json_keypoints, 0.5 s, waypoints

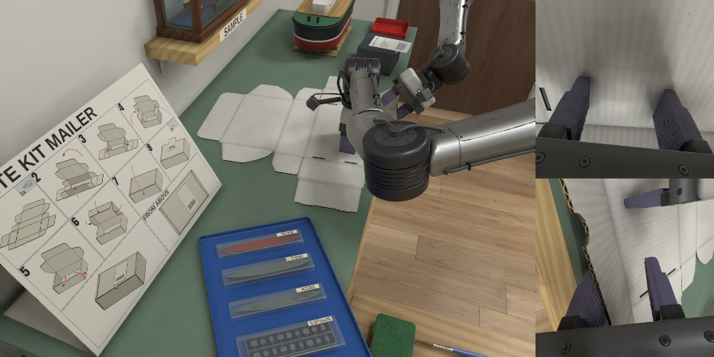R 443 110 847, 56 46 -69, 67 23 71, 40. L 480 233 815, 0 0 -100, 28 -96 0, 65. Base. Camera 158 1059 1451, 42 -62 -66, -82 -57 0
{"right": {"points": [375.3, 55.1, 929.5, 423.0, 103.5, 826.2, 462.8, 117.4, 868.3]}, "left": {"points": [480.1, 233.4, 935.0, 492.2, 192.7, 815.0, 468.7, 274.3, 815.0]}, "base": [0.0, 0.0, 0.000]}

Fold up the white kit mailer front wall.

{"right": {"points": [374.8, 49.9, 920.2, 425.3, 101.7, 821.6, 456.0, 113.4, 854.4]}, "left": {"points": [478.0, 232.4, 930.1, 489.2, 191.8, 810.0, 466.3, 273.6, 810.2]}, "base": [-0.4, -0.1, 0.000]}
